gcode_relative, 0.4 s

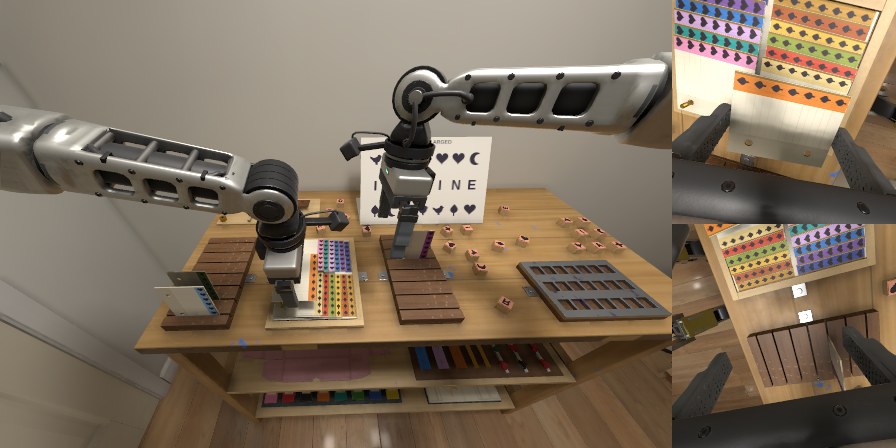R 421 -110 162, -11 6 -99, 99 -3 -11, 110. L 392 66 77, 16 0 -99, -99 1 -16, 99. Base. Head -2 40. Camera 125 -3 429, 76 -3 -65, -3 -100 0

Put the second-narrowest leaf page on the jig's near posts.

T1 G91 G1 X-7.0 Y-10.5 Z-3.6 A-2.7 B-5.2 C1.1 S110.0
T2 G91 G1 X-4.0 Y4.3 Z-22.8 A0.3 B7.9 C0.4 S94.0
